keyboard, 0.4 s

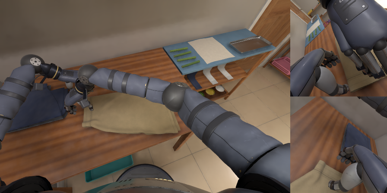R -290 523 286, 3 100 1, -98 3 -18, 61, tips 15 9 125, 21 86 125, 4 85 125, -12 86 122, -27 88 109. L -315 522 398, 5 100 1, -97 6 -26, 63, tips 15 -8 125, 21 -86 126, 4 -85 125, -12 -86 122, -27 -88 109. Base. Camera 633, 0 82 57, 100 0 0

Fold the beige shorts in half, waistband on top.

R> d1 f36 x1 L> f36 w1
